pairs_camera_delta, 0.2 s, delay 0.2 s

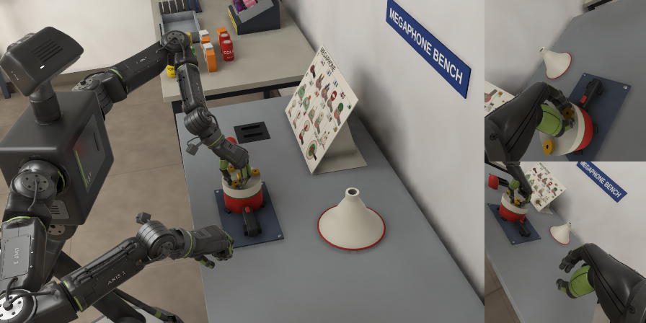R -60 229 1324, 24 69 68, 75 -58 33, 19, tips 15 30 124, 24 64 125, 6 64 125, -10 40 66, -21 39 59. L -17 62 1686, 7 80 60, -95 -13 30, 15, tips 16 -28 124, 23 -60 125, 5 -56 124, -10 -40 61, -21 -40 55. Base. Camera 1163, -8 -80 -59

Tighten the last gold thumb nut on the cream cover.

R: position x=+0 y=+0 z=-1 rotation rx=-0.1 ry=+0.0 rz=+0.0 grip=+1 thumb thumb_x=+0 thumb_y=+0 thumb_z=+0 middle middle_x=+0 middle_y=+0 middle_z=+0 ring ring_x=+0 ring_y=+0 ring_z=+0 little little_x=+1 little_y=+0 little_z=-1 | L: position x=-3 y=+3 z=+1 rotation rx=+1.8 ry=+25.9 rz=+19.6 grip=-14 thumb thumb_x=+1 thumb_y=-27 thumb_z=-10 index index_x=-2 index_y=+13 index_z=-5 middle middle_x=+0 middle_y=+10 middle_z=-5 ring ring_x=+0 ring_y=-1 ring_z=-4 little little_x=+0 little_y=-1 little_z=-3 | base forward=+0 left=+0 turn_left=+0.0
